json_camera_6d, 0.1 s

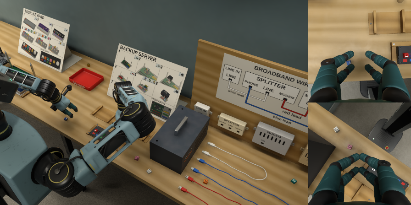R -123 149 1258, 2 93 37, -100 4 -2, 0, tips 19 -6 130, 19 7 131, -19 5 130, -19 -8 130. L -420 45 1413, 23 47 85, 81 40 -44, 25, tips 19 20 131, 19 -21 131, -19 -21 131, -19 21 131. Base. Camera 1872, 0 -73 -69
{"right": {"position": [-0.123, 0.149, 1.258], "rotation": [0.033, 0.370, -0.928, -0.999, 0.035, -0.021], "gripper": 0.000, "thumb": [0.019, -0.006, 0.130], "index": [0.019, 0.007, 0.131], "middle": [-0.019, 0.005, 0.130], "ring": [-0.019, -0.008, 0.130]}, "left": {"position": [-0.420, 0.045, 1.413], "rotation": [0.546, -0.788, 0.285, 0.805, 0.398, -0.439], "gripper": 0.025, "thumb": [0.019, 0.020, 0.131], "index": [0.019, -0.021, 0.131], "middle": [-0.019, -0.021, 0.131], "ring": [-0.019, 0.021, 0.131]}, "base": [0.000, 0.000, 0.000]}

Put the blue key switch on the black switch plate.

{"right": {"position": [-0.123, 0.149, 1.258], "rotation": [0.033, 0.370, -0.928, -0.999, 0.036, -0.021], "gripper": 0.000, "thumb": [0.019, -0.004, 0.129], "index": [0.019, 0.004, 0.129], "middle": [-0.019, 0.001, 0.129], "ring": [-0.019, -0.005, 0.129]}, "left": {"position": [-0.453, 0.043, 1.436], "rotation": [0.418, -0.839, 0.348, 0.892, 0.306, -0.332], "gripper": 0.023, "thumb": [0.019, 0.020, 0.131], "index": [0.019, -0.020, 0.131], "middle": [-0.019, -0.020, 0.131], "ring": [-0.019, 0.020, 0.131]}, "base": [0.000, 0.000, 0.000]}
